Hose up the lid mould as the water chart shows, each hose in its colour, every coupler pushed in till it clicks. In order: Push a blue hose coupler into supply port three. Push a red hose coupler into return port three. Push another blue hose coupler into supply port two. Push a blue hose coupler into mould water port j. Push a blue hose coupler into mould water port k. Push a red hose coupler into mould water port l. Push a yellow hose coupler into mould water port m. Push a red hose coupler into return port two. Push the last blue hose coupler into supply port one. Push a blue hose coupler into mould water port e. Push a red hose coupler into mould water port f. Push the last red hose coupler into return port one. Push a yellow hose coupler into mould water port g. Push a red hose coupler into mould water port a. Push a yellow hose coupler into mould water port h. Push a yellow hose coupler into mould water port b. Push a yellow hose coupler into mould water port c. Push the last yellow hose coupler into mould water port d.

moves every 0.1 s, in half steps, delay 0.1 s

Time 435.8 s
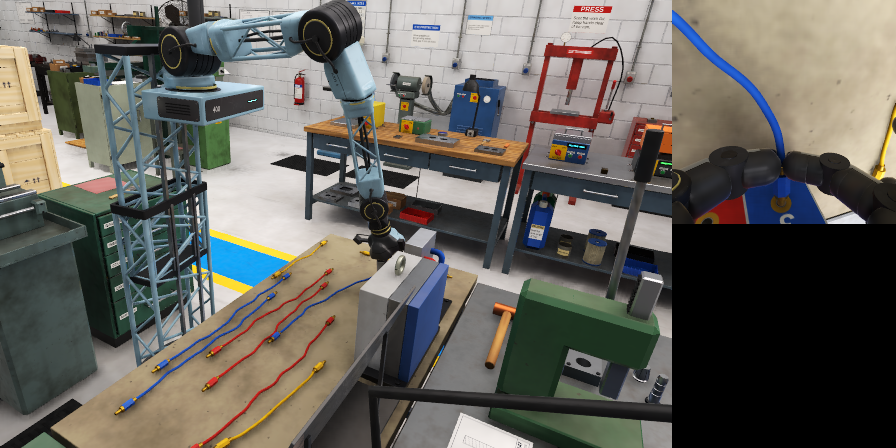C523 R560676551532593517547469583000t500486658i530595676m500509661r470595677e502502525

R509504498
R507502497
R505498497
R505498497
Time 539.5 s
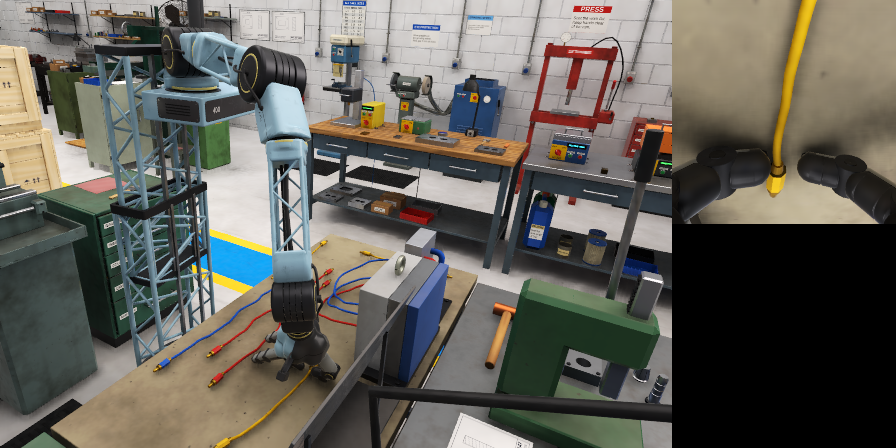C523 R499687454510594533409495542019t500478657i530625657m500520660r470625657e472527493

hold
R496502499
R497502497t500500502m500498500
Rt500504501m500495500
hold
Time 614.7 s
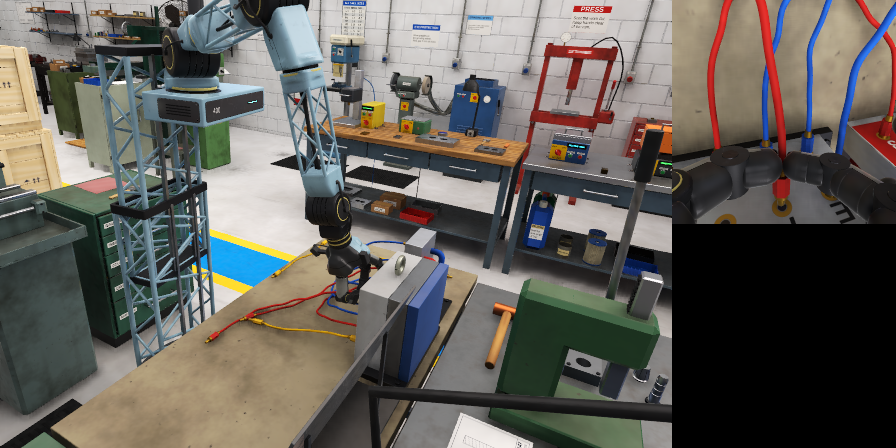C523 R529660498533593515549469582000t500486659i530594677m500509661r470594676e472486499

R510504500
R506504499
R503502497
R505500497
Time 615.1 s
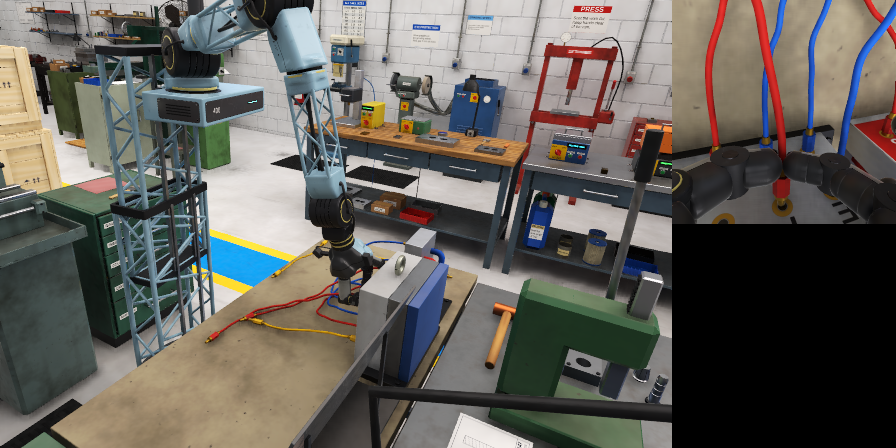C523 R531661498533593515549469582000t500486659i530594677m500509661r470594676e474487501

R504498499
hold
Rt500506497i500501500m500490495
Rt500507496m500489494r500501500
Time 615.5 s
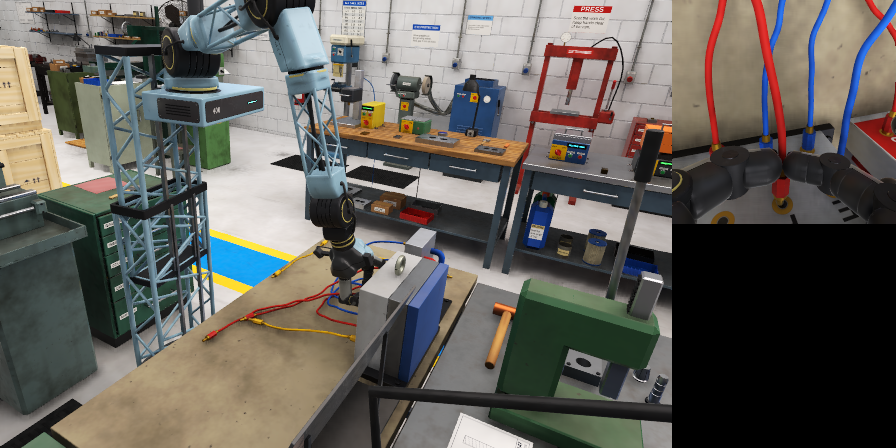C523 R531661498533593515549469582000t500486659i530594677m500509661r470594676e475487501

Rm500488493
Rt500508495m500486492
Rt500510494m500484490
R505500497500496500500
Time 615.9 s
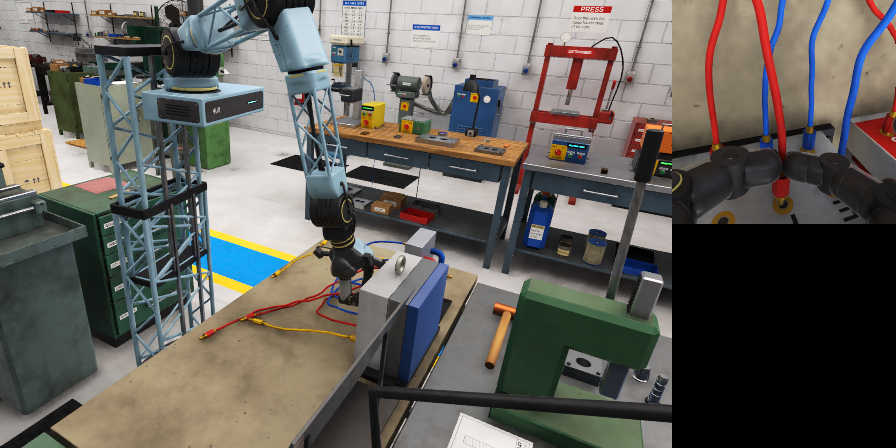C523 R531661498533593515549469582000t500486659i530595677m500509661r470595676e475487501

R507500495500492500500
R510498494500490500500
R512496492500490500500
R516496491500492500500
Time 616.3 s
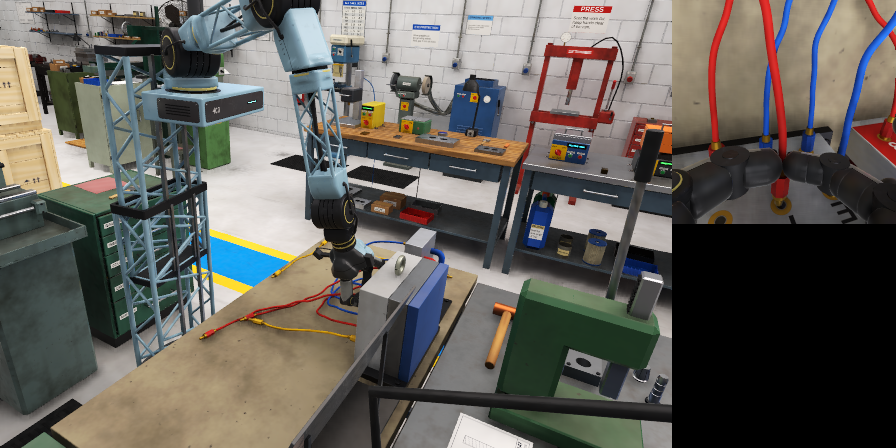C523 R531661497532593517544469584000t500486659i530595677m500509661r470595676e478487504

R519498490498494500500
R523498487498496500500
R526498485
R528496484
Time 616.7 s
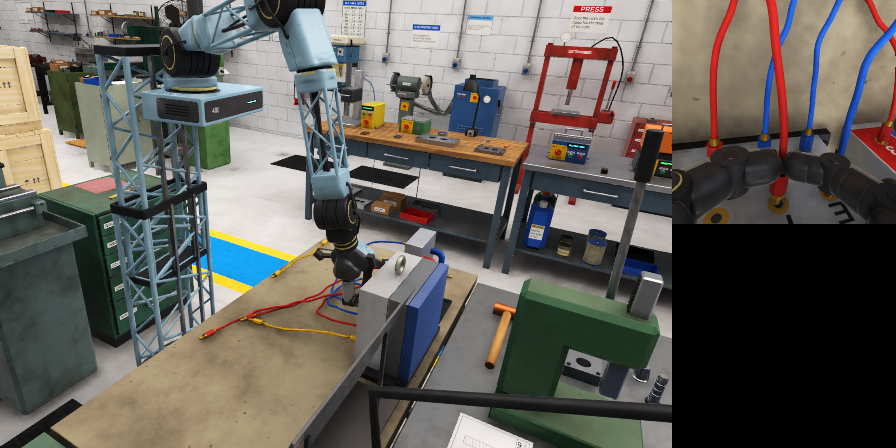C523 R532661497531593519541469586000t500486659i530595677m500509661r470595676e481487506

R533496481
hold
hold
hold
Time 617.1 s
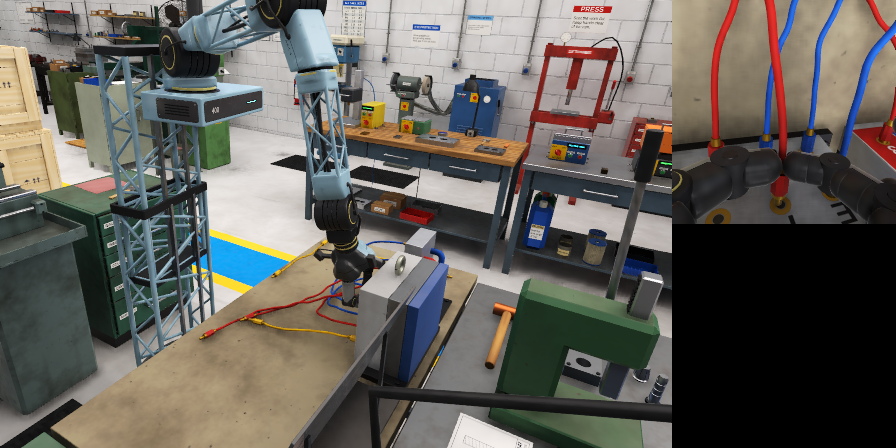C523 R532661497531593519542469586000t500486659i530595677m500509661r470595676e482488507

R532494485
R534492487
hold
R536492485
hold
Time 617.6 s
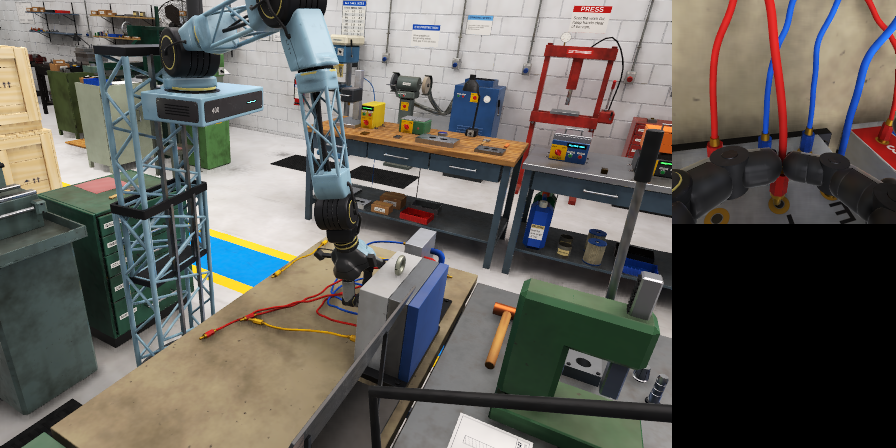C523 R532661497531593519542469585000t500486659i530595677m500509661r470595676e482487507

hold
hold
R529494488
R525494491
R516496493
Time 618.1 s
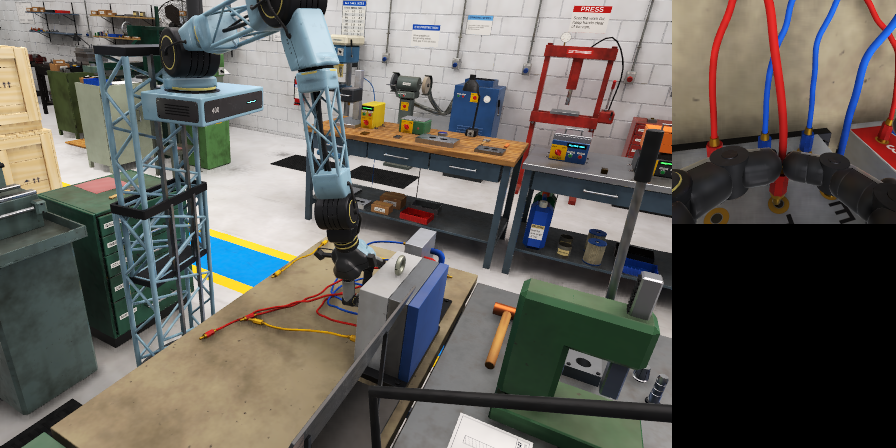C523 R532661497531593519542469585000t500486659i530595677m500509661r470595676e482487507

R511496496
R504498501
R497498503
R490498506
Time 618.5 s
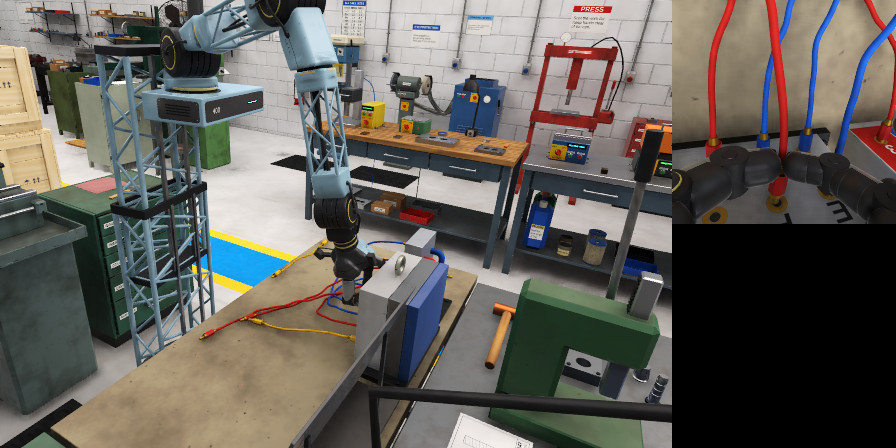C523 R532661498531593518542470586000t500486659i530595677m500509661r470595676e480487506

R486500507t500508495i500499500m500488493r500499501
R484500507t500505497m500492496
R482500506
R480502506500504500500e467500472
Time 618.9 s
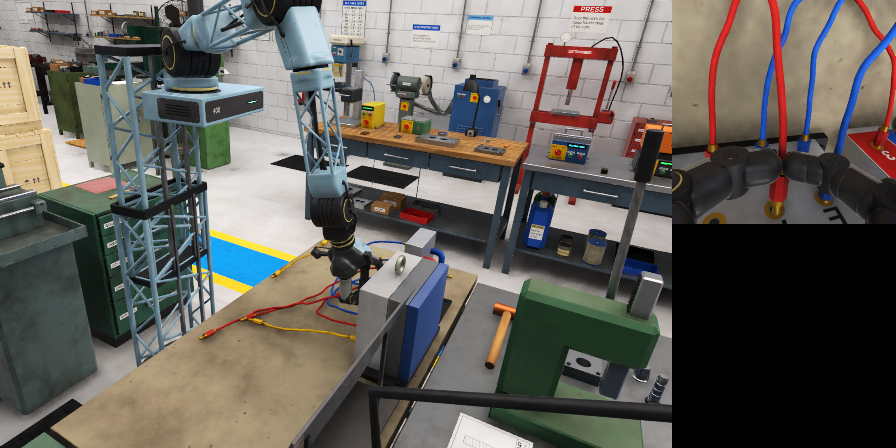C523 R530661499531593518541470586000t500486659i530594677m500509661r470595676e478486504

R480502506500510500500e457504464
R479504503500514498500e449506460
R478502505502512498500e451508462
R489500502502508500500
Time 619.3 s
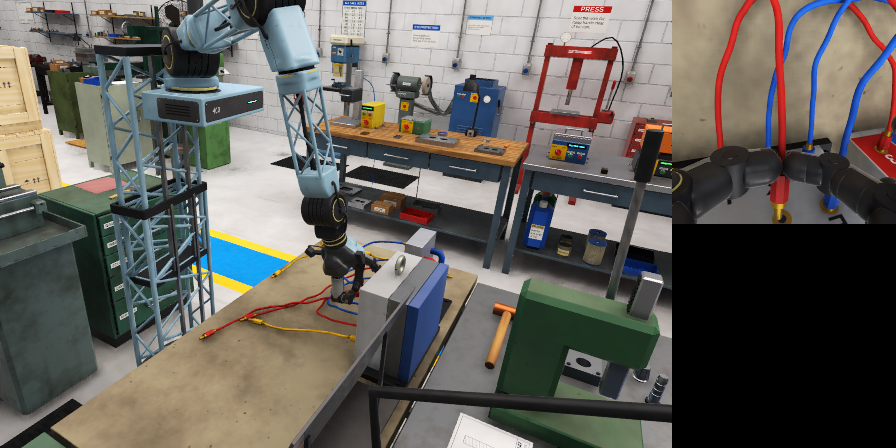C523 R525661500533593516546470583000t500486659i530594677m500509661r470594677e469487497

R500500498
hold
R504500501
hold
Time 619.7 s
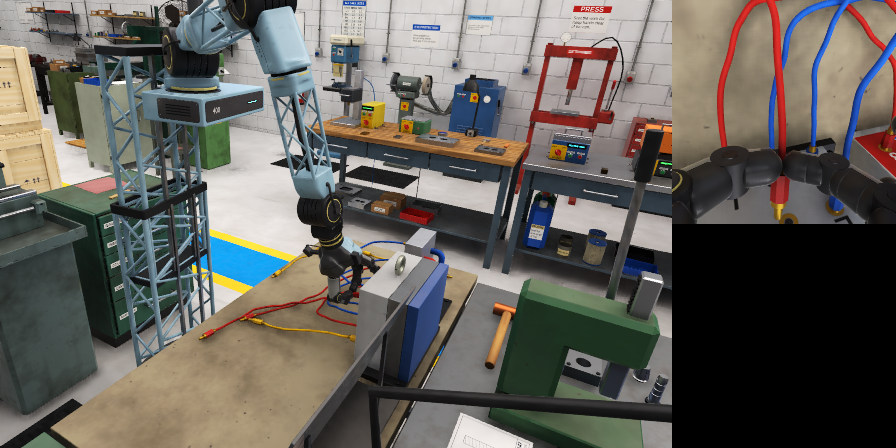C523 R524662500533593515549469581000t500486659i530594677m500509661r470594677e467487495

hold
R502506498500492500500
R503512497500484502500
R505516497500480502500
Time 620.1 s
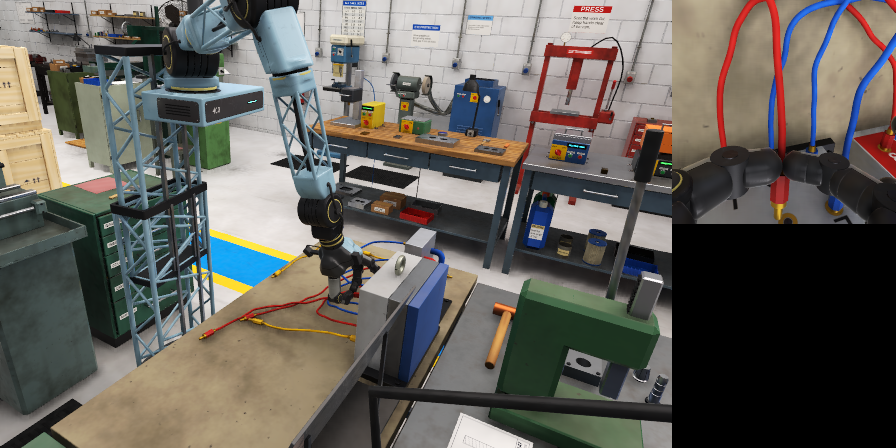C523 R524662500533593516547469583000t500486659i530594677m500509661r470594677e469487497

R505514497500482502500i500501500
R503508497500488502500
hold
R500500500500500500500
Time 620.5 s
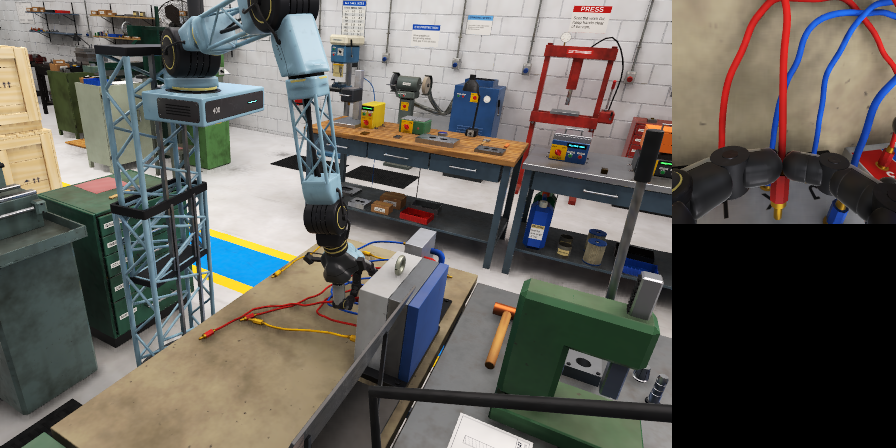C523 R525665499529593520537469588000t500486659i530595677m500509661r470594677e478489503

hold
R500498498
R507496497
R515496499500498500500
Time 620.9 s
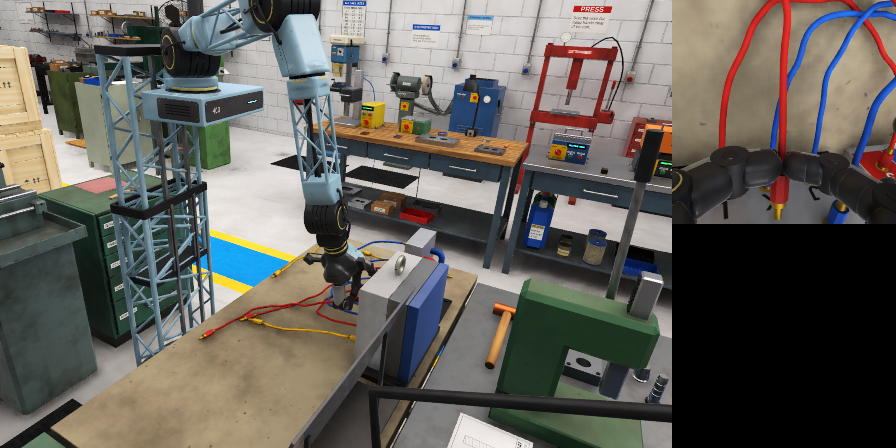C523 R525665499529593520537469588000t500486659i530595677m500509661r470594677e478489503

R517494498
R515494497500498500500
R513494497
R513496495500498500500
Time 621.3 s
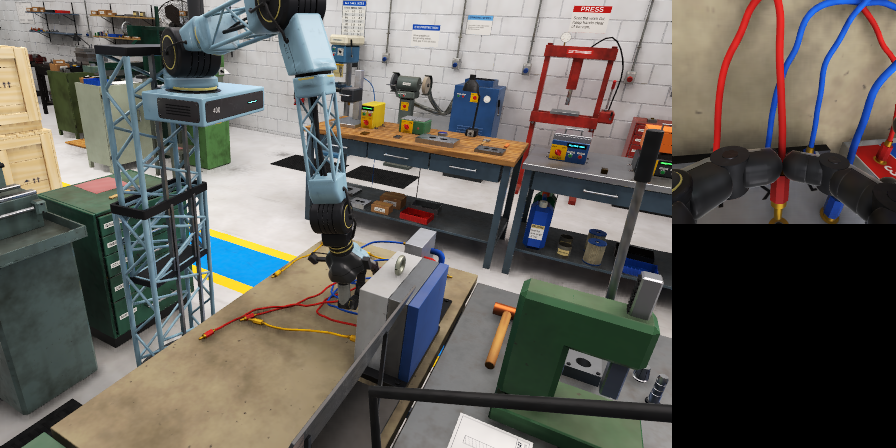C523 R529664499529593521536469588000t500486659i530595677m500509661r470594677e481489505

R513498495
R511502498
R508504500
R507504497
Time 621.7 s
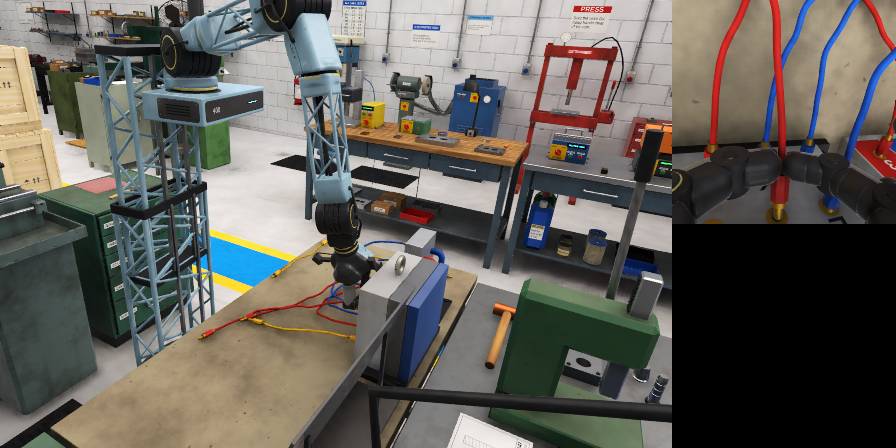C523 R532663498529593521535469589000t500486659i530595677m500509661r470594677e483489508

R507504497
R507502497
R504498499
R504494499t500506496m500491494
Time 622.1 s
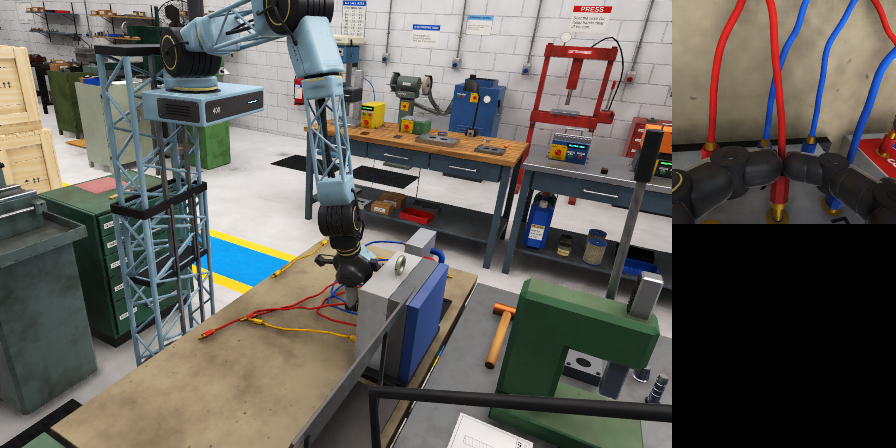C523 R533664497529593521535469589000t500486659i530595677m500509661r470594677e485491508

R505492497t500507496m500489494
R505492497t500508495m500488493
R507490497t500509495m500486492
R507490497t500510494m500485491
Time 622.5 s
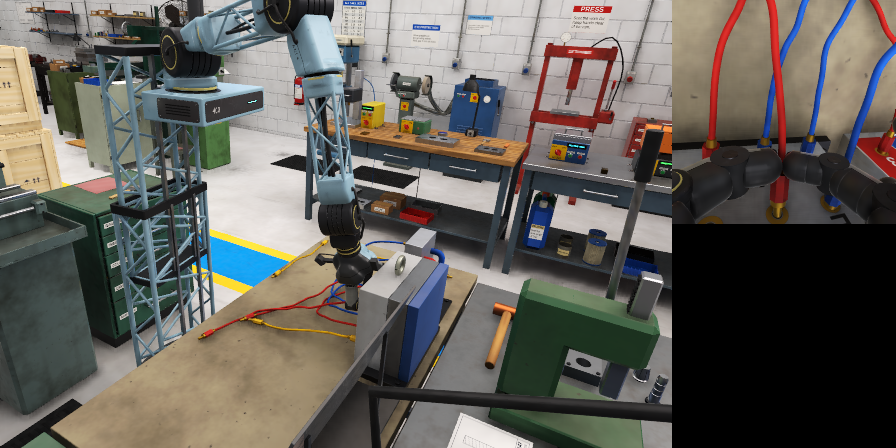C523 R533663497529593521535469588000t500486659i530595677m500509661r470594677e485490509

R507490497m500484490
R507490495t500511493
hold
hold
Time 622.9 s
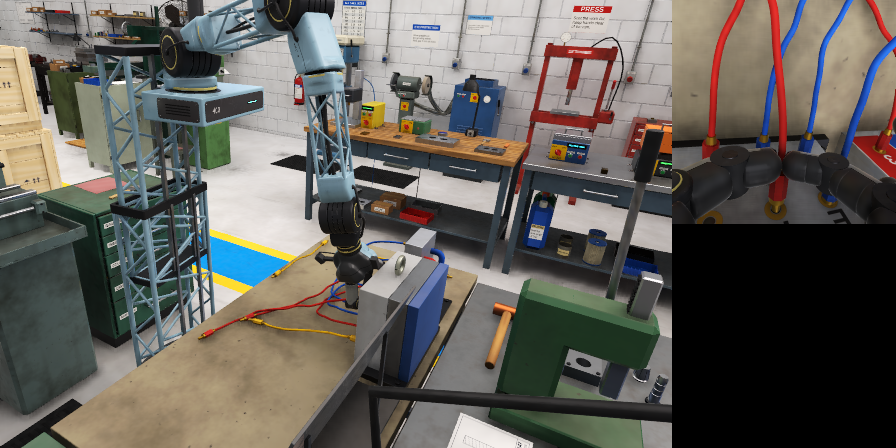C523 R533662497529593521535469588000t500486659i530595677m500509661r470594677e485489509

R507494497
hold
hold
R509494496
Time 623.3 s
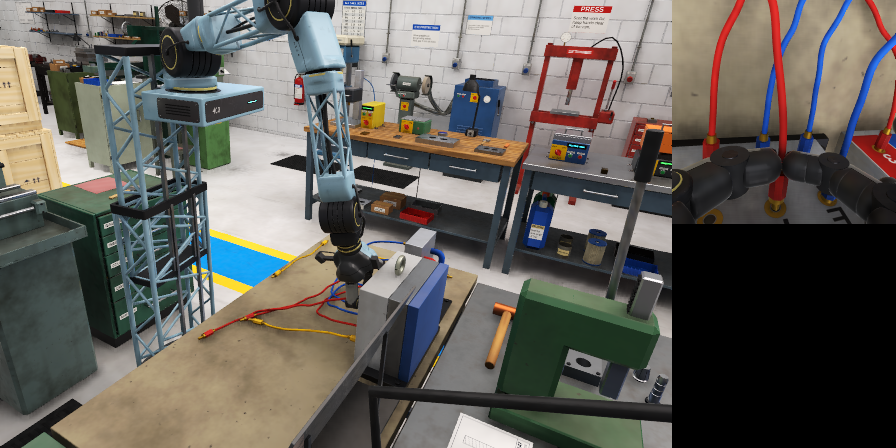C523 R533662497529593521535469588000t500486659i530595677m500509661r470594677e485489510

R509492496
R510490494
R509490496
hold
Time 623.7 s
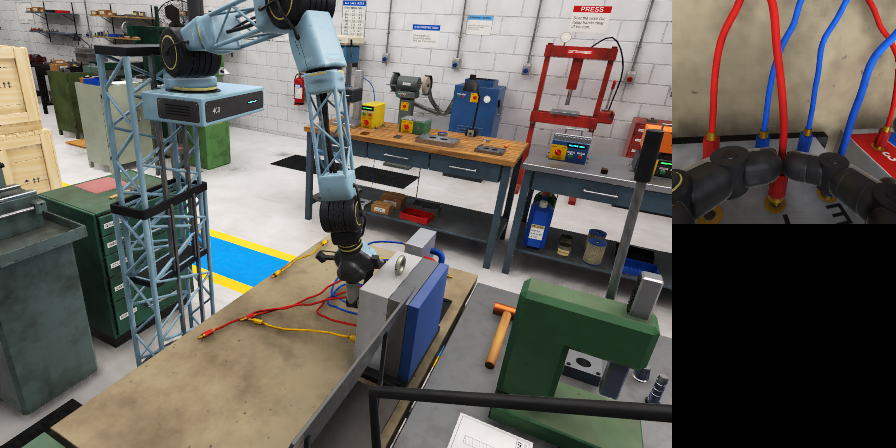C523 R533661497528593521535469588000t500486659i530595677m500509661r470594677e485488510

R509494496
hold
hold
hold
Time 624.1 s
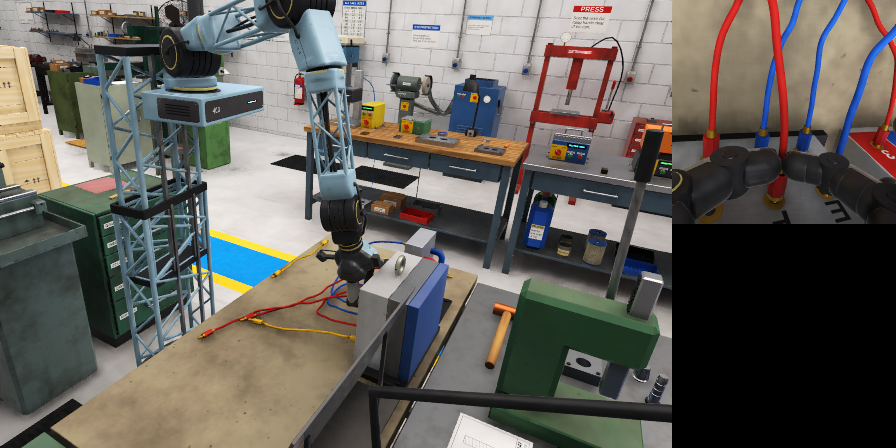C523 R534661497529593521535469588000t500486659i530595677m500509661r470594677e486488510

R510496494
R513496495
R516496493
R516496491
hold
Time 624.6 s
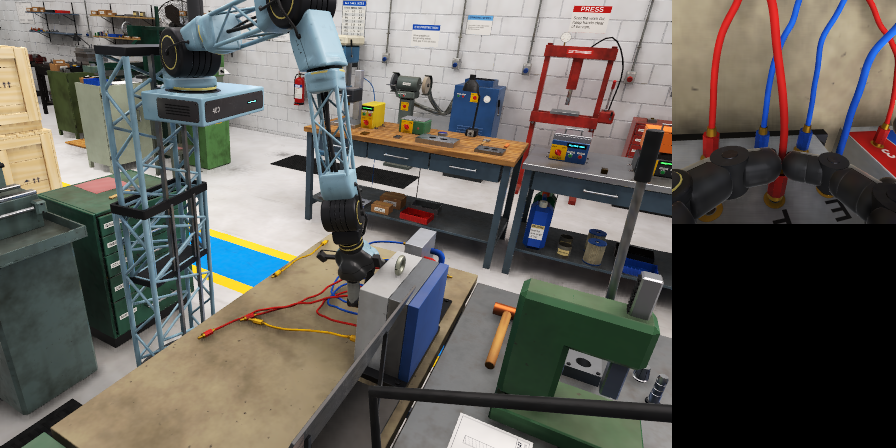C523 R534661497528593522535469588000t500486659i530595677m500509661r470594677e486488511

hold
hold
hold
hold
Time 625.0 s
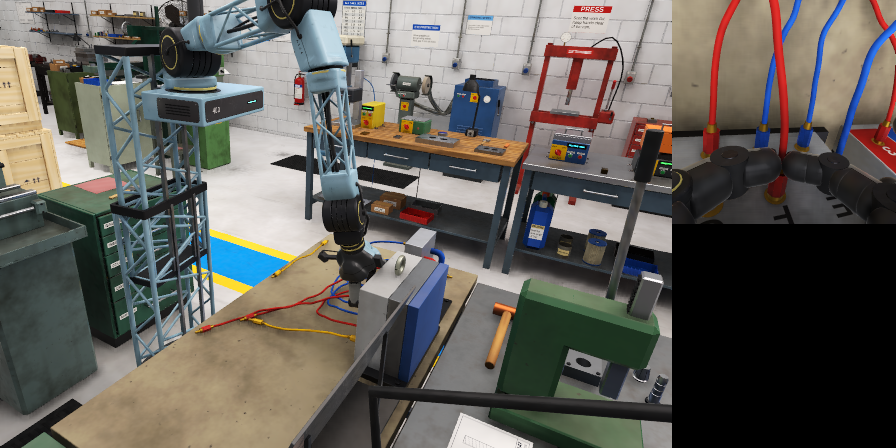C523 R535660496529593521535469588000t500486659i530595677m500509661r470594677e486488511

R504498499
R500498502t500511493r500501499
R498498502t500507495i500508496m500491493r500508496
Rt500498498i500520488m500502497r500519490
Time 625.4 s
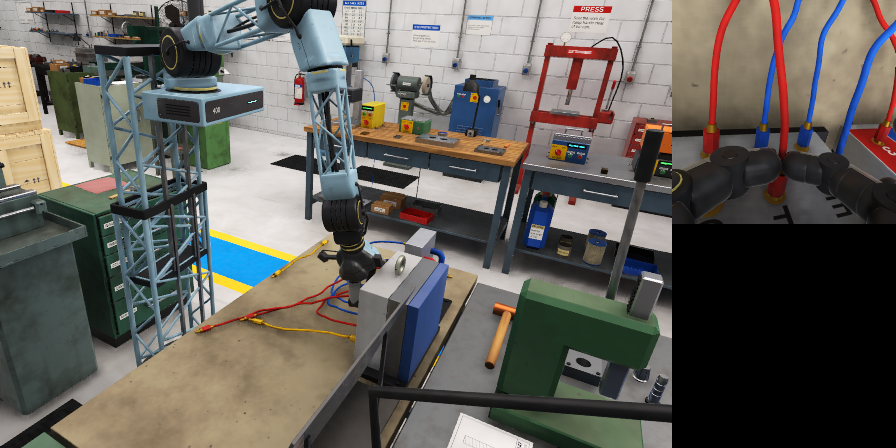C523 R535660496529593521535469588000t500486660i530595677m500509661r470594676e486488511

Rt500492500i500521487m500511499r500521487
Rt500491500i500516489m500512500r500516489
Rt500492499i500514489m500511501r500513490
Rt500496499i500510492m500505501r500511492
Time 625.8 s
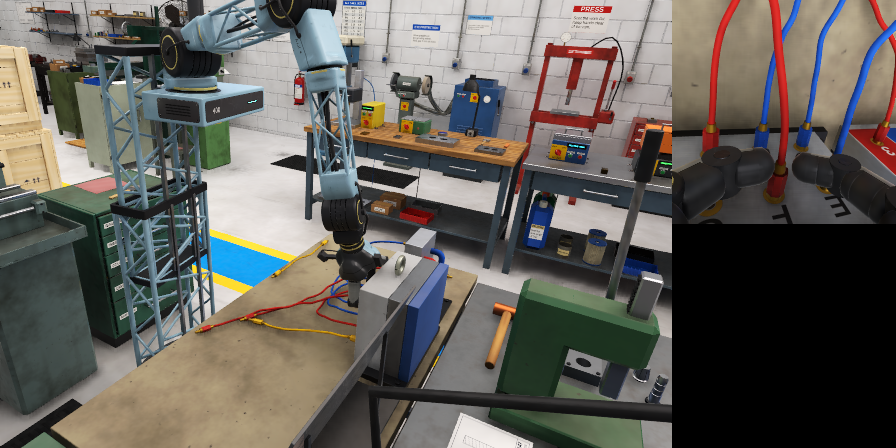C523 R535660496529593521535469589015t500479659i530616664m500518660r470615664e486488511

Rt500499499m500501500
R498496502e493496494
R488476508
R475452511500502500500r500502498
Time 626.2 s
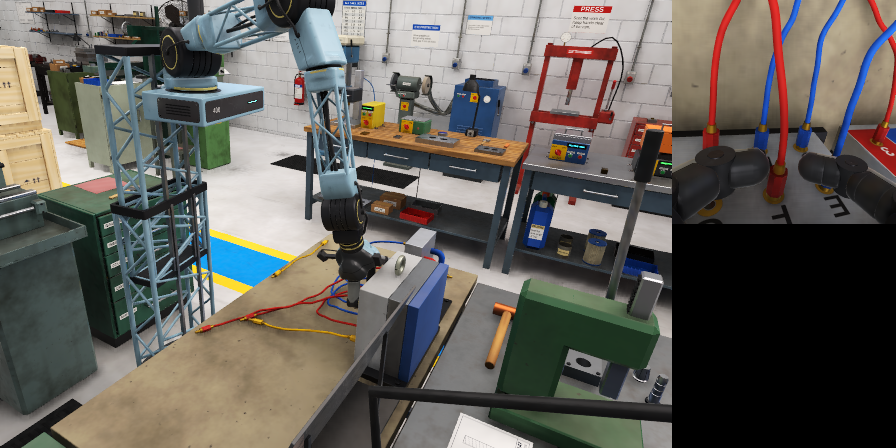C523 R534660497529593521535469589020t500477658i530624657m500521660r470623659e485487510

R454446512498514500500
R436456510496526499500
R442472503496524499500e434458465
R461486500498518500500
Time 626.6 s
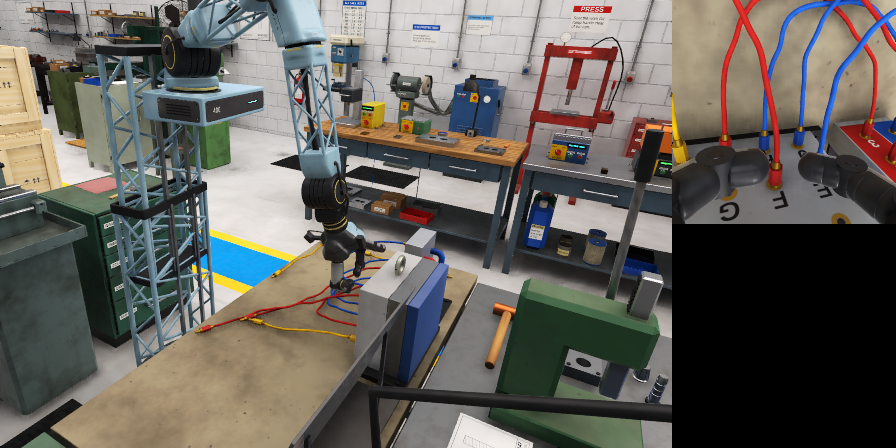C523 R523649499532594515546471584020t500477658i530624657m500521660r470623659e474475506

R477496501500514500500e466492478
R477498501500512500500e469494481
R471496500498512500500e472492486
R469496501498514502500e492488500
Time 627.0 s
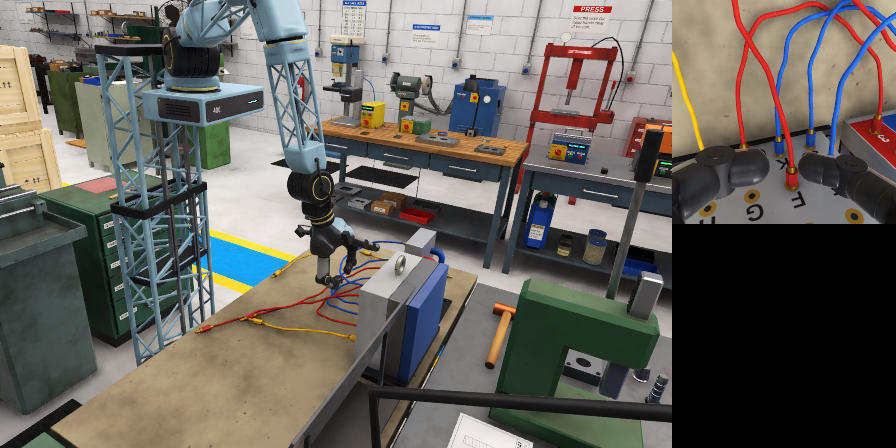C523 R517648499533594511555472579020t500477658i530624657m500521660r470623659e465472500

R465496502498516502500e526482528
R465496500496520501500e545480545
R463498500496522501500e547484545
R451498499496526501500e551488548
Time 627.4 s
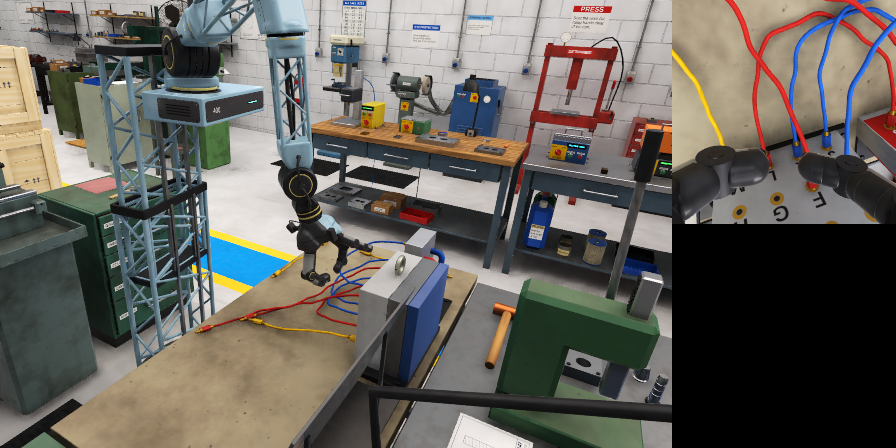C523 R509647499533594504565474571020t500477658i530624657m500521660r470623659e468469505

R441498497495532503500e554490553
R439498497493534503500e550494550
R439496499493536505500e540498542
R439498499493536505500e537502537
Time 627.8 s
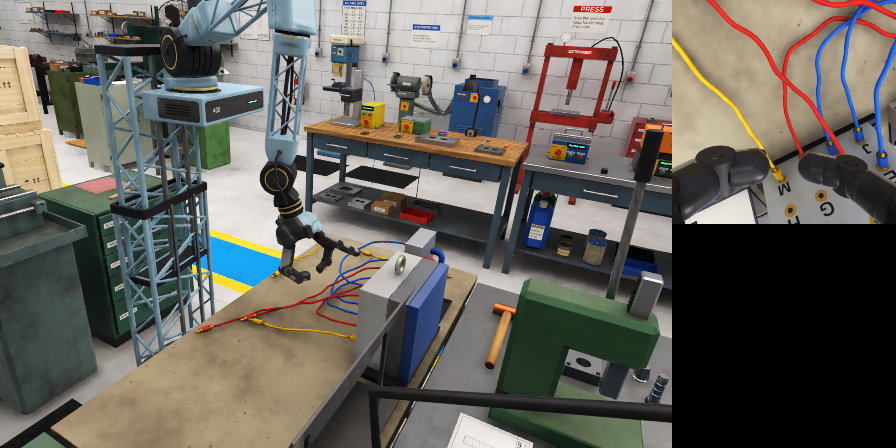C523 R497647498532594493580476555020t500477658i530624657m500521660r470623659e478467514

R441500497495536505500e535506535
R443500500495536505500e532508530
R445500500495536505500e527508525
R443502500495536505500e524510520
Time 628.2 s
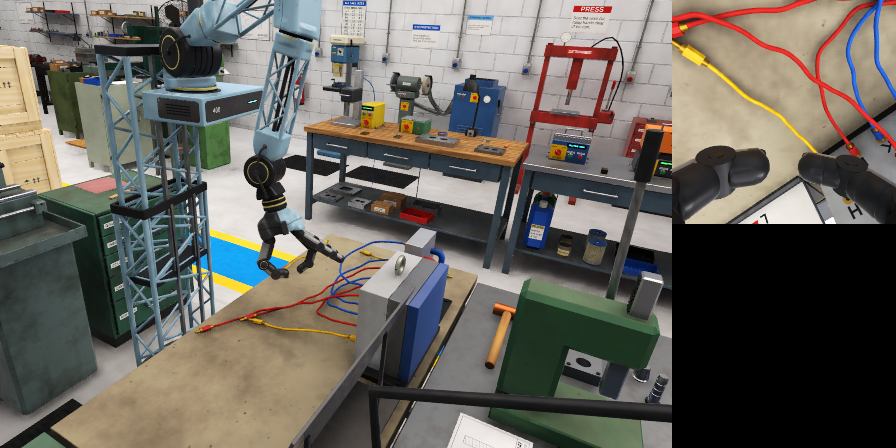C523 R484647498526595482593480531020t500477658i530624657m500521660r470623659e484467520

R443502500495536505500
R443502500495536505500
R442504501496536507500
R441504499496536507500
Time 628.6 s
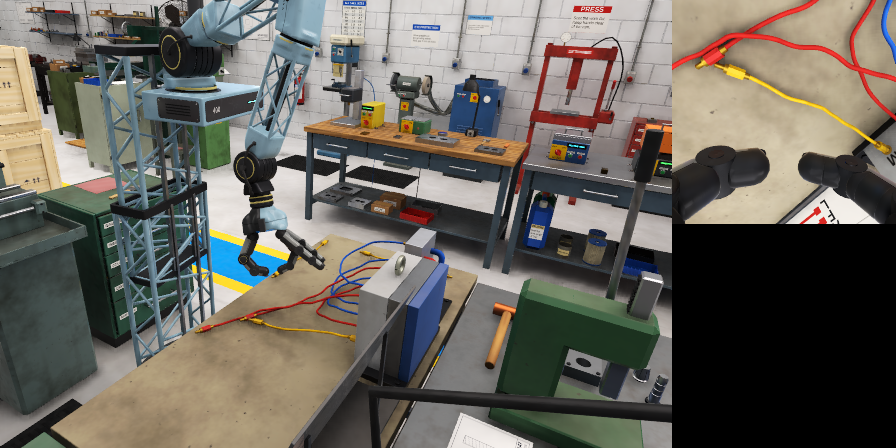C523 R471647498517595473599484505020t500477658i530624657m500521660r470623659e488470523

R441504497497536505500
R441506497497536505500
R439508499498536508500
R436510500498536508500
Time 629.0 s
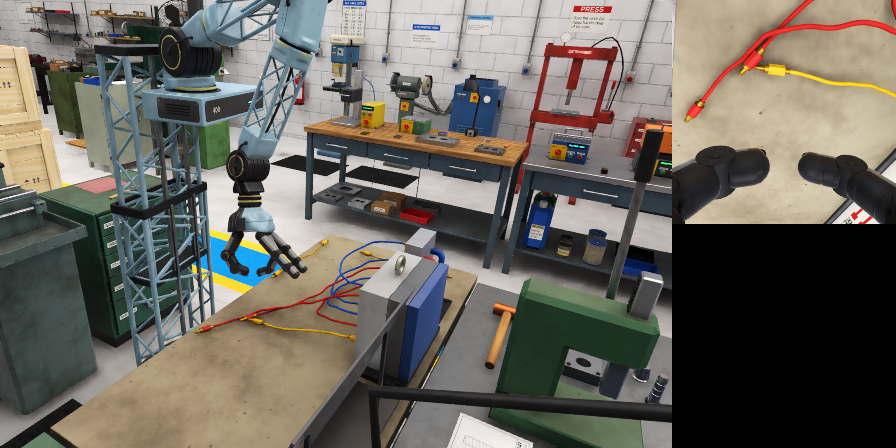C523 R457648497505595468597487478020t500477658i530624657m500521660r470623659e490473523

R435512498499536506500
R435520496499536506500
R437530496498536508500
R448548496500536508500
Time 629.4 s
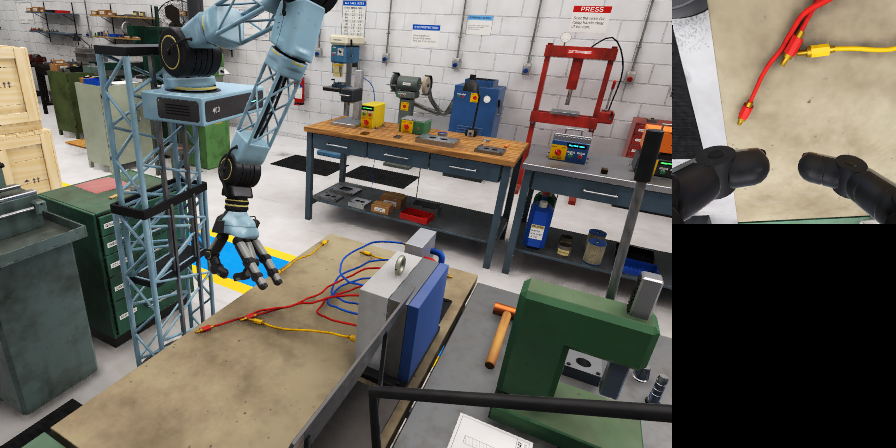C523 R443652497492594468587491452020t500477658i530624657m500521660r470623659e489477519

R462566496501534506500
R477570495499526504500
R489564495499518504500
R498540500500510502500
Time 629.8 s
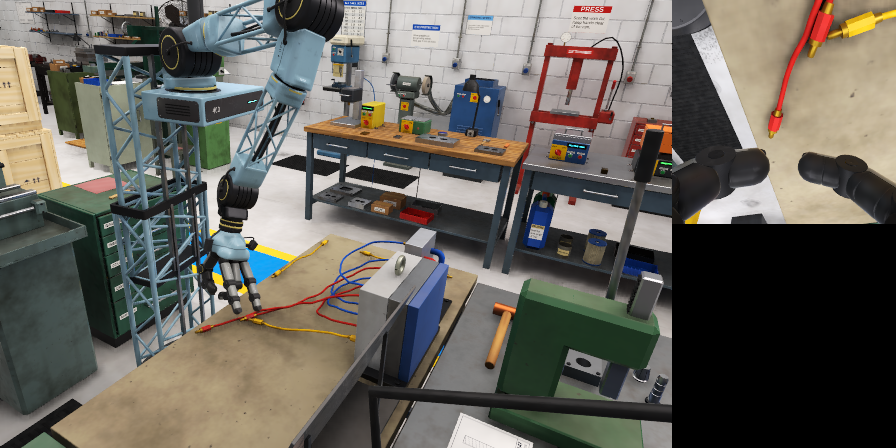C523 R435666496482594471574494433020t500477658i530624657m500521660r470623659e490492514

R502516500
R500502500500500500500
hold
hold
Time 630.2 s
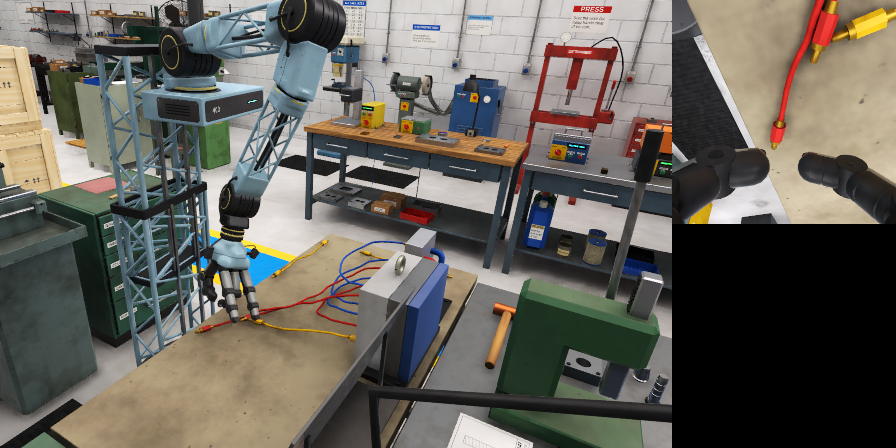C523 R435670495480594471572494431020t500477658i530624657m500521660r470623659e492497513

R495522495500506500500
R487552487500512500500
R485566484502512500500
R490562488500512500500
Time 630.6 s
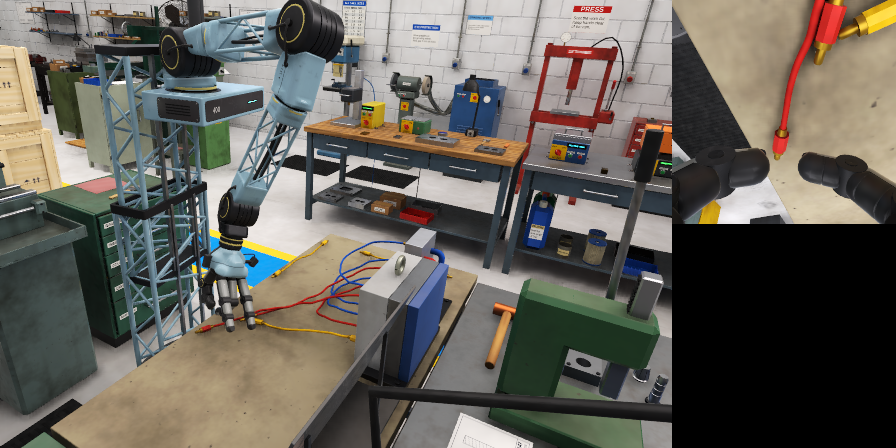C523 R433677494478594473568495427020t500477658i530624657m500521660r470623659e491503511

R495550495500508500500
R498536500
R500520500
R500508500
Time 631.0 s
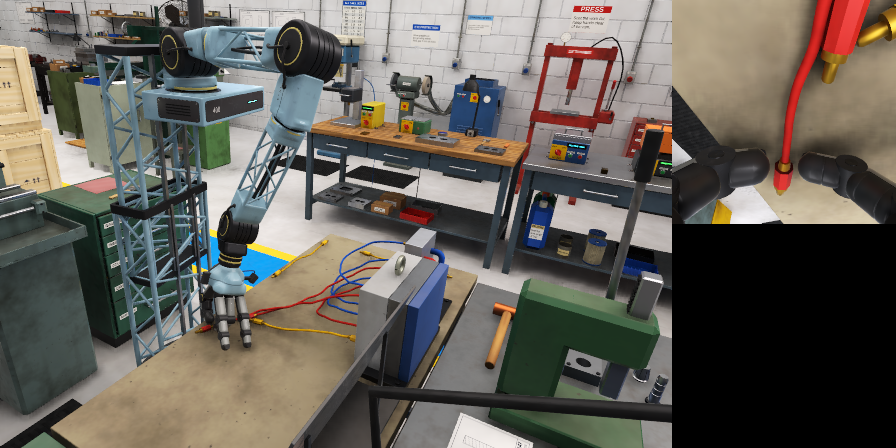C523 R433687493477594474565495424020t500477658i530624657m500521660r470623659e490514509

hold
hold
R502502498
R505500497t500500501m500498500r500502498
Rt500504501m500495500
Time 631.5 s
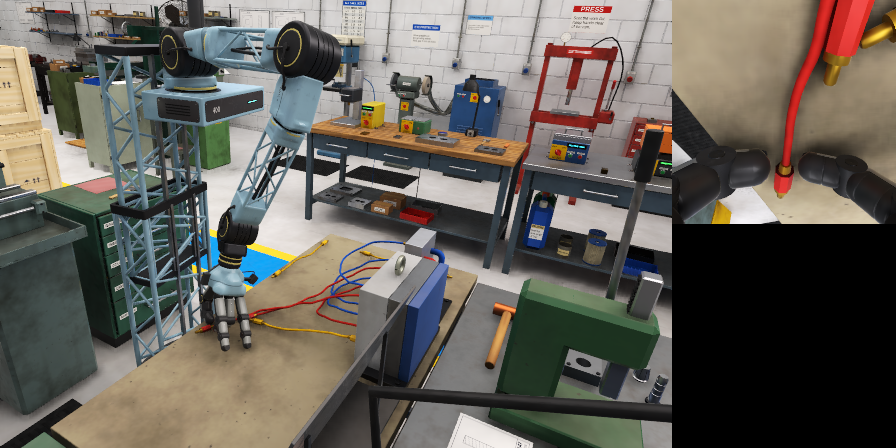C523 R432687493477594475565495424020t500478657i530624657m500521660r470623659e490514508

Rm500495500
Rm500495500
Rt500503501m500495500
Rt500503500m500495500
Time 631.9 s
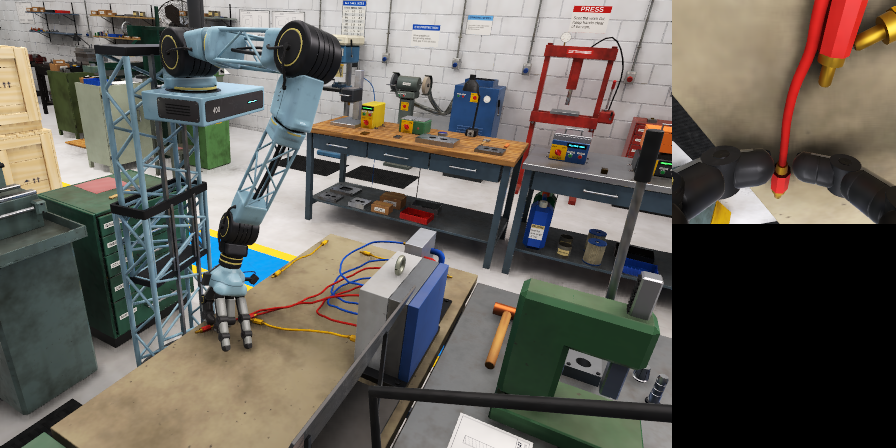C523 R433687492477594474565495424012t500481657i530624657m500516660r470622659e490514509

Rt500503500m500495500
Rt500504500m500495500
Rt500504500m500495500
Rt500499500m500499499
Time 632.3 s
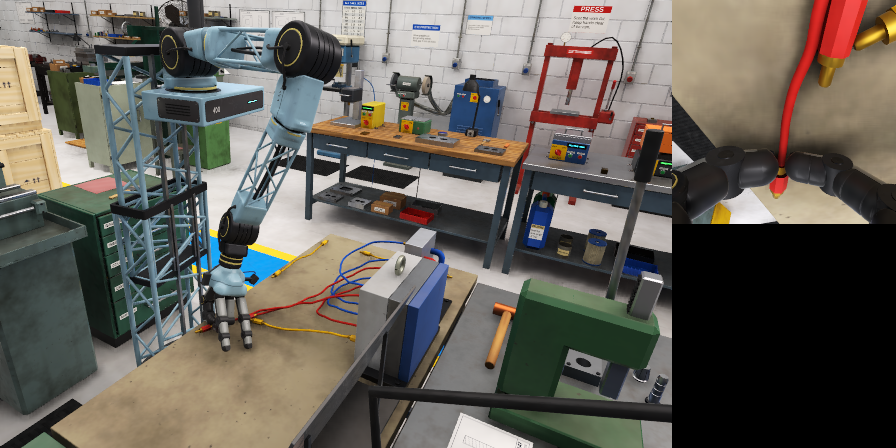C523 R433687492477594474565495424003t500484657i530624657m500511660r470622659e490514509

Rt500503498i500497503m500493496r500501499
Rt500507496i500493506m500488492r500497502
Rt500508496m500487493r500493506
Rt500509496i500493506m500486492r500492506
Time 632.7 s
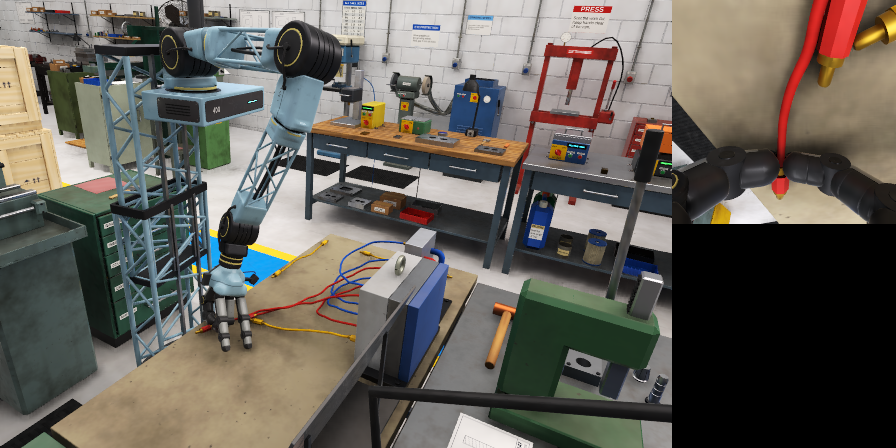C523 R433687492477594474565495424002t500484657i530623658m500509660r470620661e490514509

Ri500492506m500485491r500494505
Rt500509495m500485491r500495503
Ri500492506r500494504
Ri500492506r500494504
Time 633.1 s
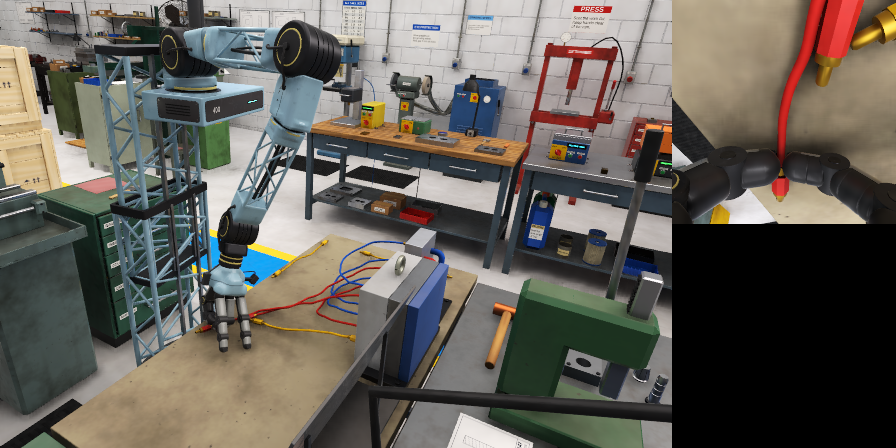C523 R433687492478594474565494424001t500485658i530620661m500509660r470611668e490514508

R500498502r500493504
R508482500
R521460498502498502500i500492506r500497501
R532438495500490500500t500508496i500492505m500487493r500497502
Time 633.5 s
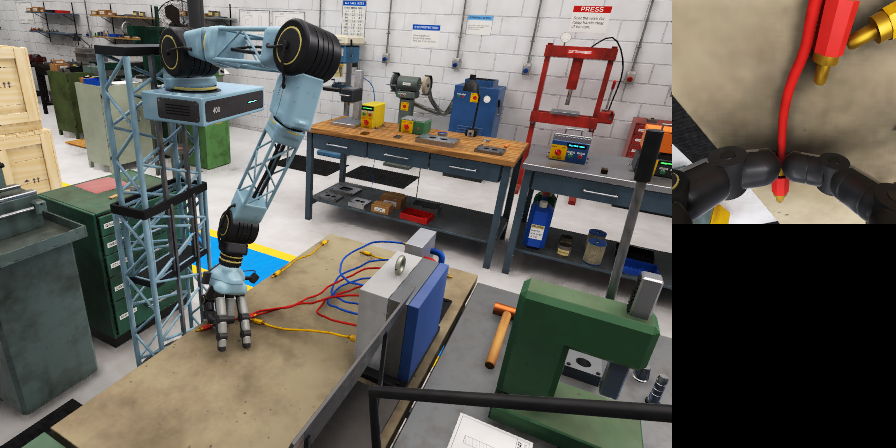C523 R434685492478594474565494424001t500485658i530615665m500509660r470603673e490512509

R540424495498482498500t500505497i500492505m500491495r500495502
R544416494498476498500t500505498i500492505m500492496
R549410492500472498500t500506497i500492505m500490495r500498501
R554408496501470496500t500507496i500492504m500489493r500497501
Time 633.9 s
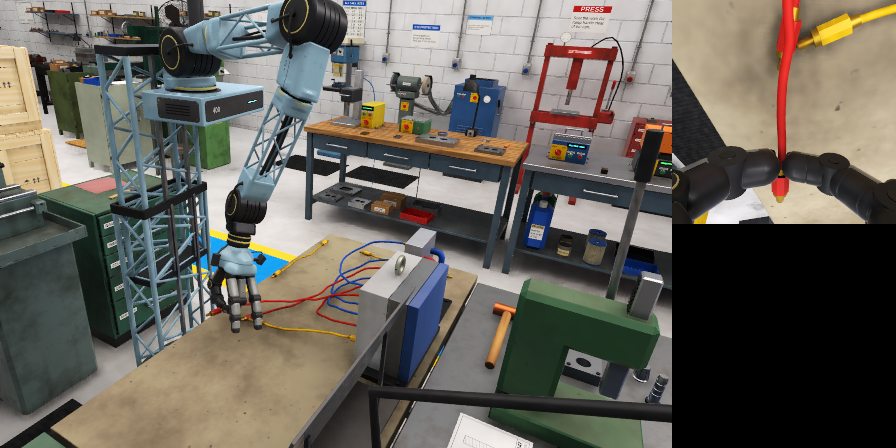C523 R442670491482594471573493433001t500485658i530606671m500509660r470598675e493496515

R554410498499468496500t500508496m500487493r500497501
R555412502499466496500t500509495i500496502m500486491r500497501
R560416505499466494500i500496502m500485491e474404533
R562420508501466494500t500510494
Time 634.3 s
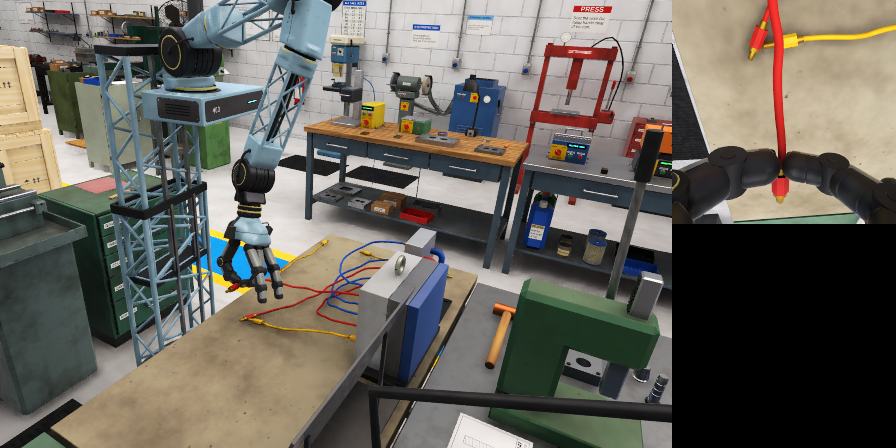C523 R454649490493594467587490453000t500485658i530598675m500509661r470595676e491474524

R561424510501464494500
R562428514501464494500
R564432514501464494500
R564434516501464494500
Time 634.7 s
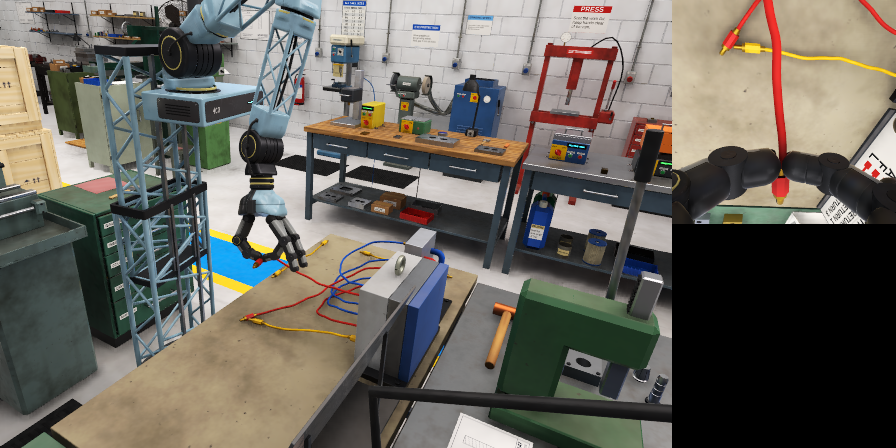C523 R468632493506594467597487478000t500485658i530595676m500509661r470595676e485455532

R564438518503464495500
R565442521503464495500
R567444521503464495500
R572450528503464495500
